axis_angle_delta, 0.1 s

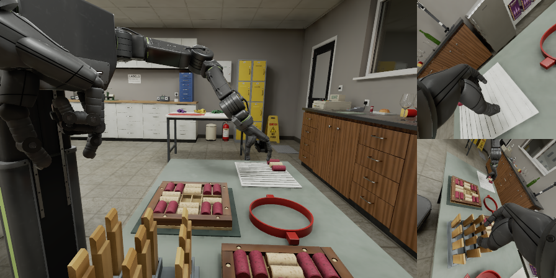R 452 -300 243, 0 0 -100, 34 94 0, 15, tips 12 20 104, 13 60 105, 5 36 62, -9 34 55, -18 32 50. L 577 279 88, 0 0 -100, -95 -33 1, 37, tips 13 -6 105, 12 -73 106, 5 -37 62, -8 -34 56, -18 -32 50. Base. Camera 652 -443 301, -33 92 -21, 94 34 2

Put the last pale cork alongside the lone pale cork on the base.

right position: 0.0 0.0 0.0; gripper: 1.5; thumb: 0.0 0.0 0.0; index: 0.0 0.0 0.0; middle: 0.0 0.0 0.0; ring: 0.0 0.0 0.0; little: 0.1 0.0 -0.1
left position: 2.3 6.6 0.0; rotation: 0.53 -0.69 0.49 0.6; gripper: 3.7; thumb: 0.0 -0.1 0.0; index: 0.0 0.0 0.0; middle: 0.0 0.0 0.0; ring: 0.0 0.0 0.0; little: 0.0 0.0 0.0
base: 0.0 0.0 0.0
